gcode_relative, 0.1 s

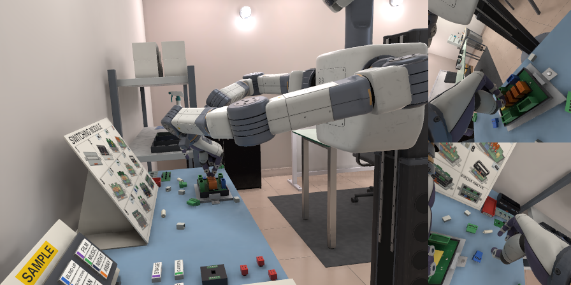R 515 -297 99, 0 0 -100, 97 -26 0, 18, tips 15 24 124, 15 70 125, 6 43 74, -10 40 66, -22 39 60. L 464 -160 64, 0 -33 -94, 100 0 1, 0, tips 14 -39 124, 17 -49 125, 6 -44 66, -10 -42 59, -21 -40 54. Base. Camera 560 860 351, -11 -98 -18, -99 12 -6

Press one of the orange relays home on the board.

T1 G91 G1 X0.0 Y0.0 Z0.0 A0.0 B0.0 C0.0 S17.3
T2 G91 G1 X0.3 Y4.3 Z4.1
